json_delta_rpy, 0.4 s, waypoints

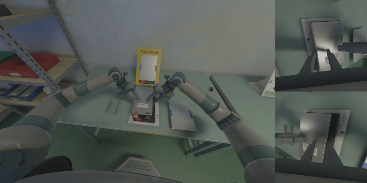R 553 -40 64, 0 48 -88, -1 -88 -48, 41. L 554 71 64, 0 -47 -88, 0 -88 47, 42. Base. Camera 136 9 623, 67 8 -74, 12 -99 0

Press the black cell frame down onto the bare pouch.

{"right": {"position": {"x": 1.4, "y": -10.9, "z": 1.6}, "rotation": {"roll": 1.2, "pitch": -0.3, "yaw": 0.3}, "grip": 0.31}, "left": {"position": {"x": 0.7, "y": -23.4, "z": 2.6}, "rotation": {"roll": -1.5, "pitch": -0.4, "yaw": 0.0}, "grip": 0.32}}
